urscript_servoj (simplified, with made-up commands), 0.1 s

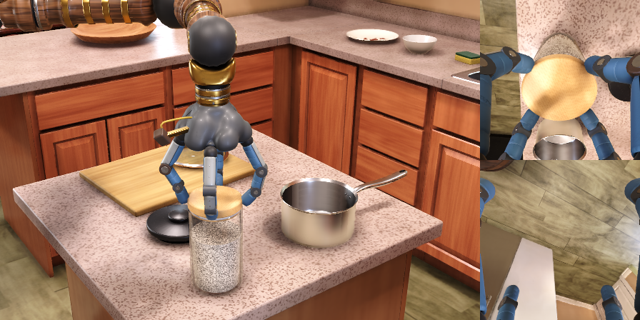R joints -41 106 72 118 74 99 140, 563 -370 367, 9 5 -100, 77 -64 4, 195, tips 0 -110 179, 109 0 179, 0 109 179, -109 0 179. L joints 37 91 -88 89 91 -91 80, 756 179 187, 0 0 -100, -88 -48 1, 92, tips 0 55 178, 56 0 178, 0 -57 178, -55 0 178. Torso joints 381. Camera 1319 -663 708, -47 78 -41, 86 52 0
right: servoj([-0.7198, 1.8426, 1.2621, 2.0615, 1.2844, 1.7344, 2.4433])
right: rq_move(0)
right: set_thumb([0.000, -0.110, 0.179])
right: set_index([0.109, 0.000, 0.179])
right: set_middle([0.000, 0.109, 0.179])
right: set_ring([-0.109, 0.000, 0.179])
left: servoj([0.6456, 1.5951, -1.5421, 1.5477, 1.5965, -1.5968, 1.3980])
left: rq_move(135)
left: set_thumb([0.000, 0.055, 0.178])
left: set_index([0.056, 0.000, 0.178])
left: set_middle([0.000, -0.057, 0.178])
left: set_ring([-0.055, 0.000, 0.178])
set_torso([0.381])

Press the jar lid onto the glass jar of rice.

left: servoj([0.6445, 1.5890, -1.5456, 1.5479, 1.5902, -1.5930, 1.3990])
left: rq_move(155)
left: set_thumb([0.000, 0.028, 0.169])
left: set_index([0.018, 0.000, 0.164])
left: set_middle([0.000, -0.018, 0.164])
left: set_ring([-0.018, 0.000, 0.164])
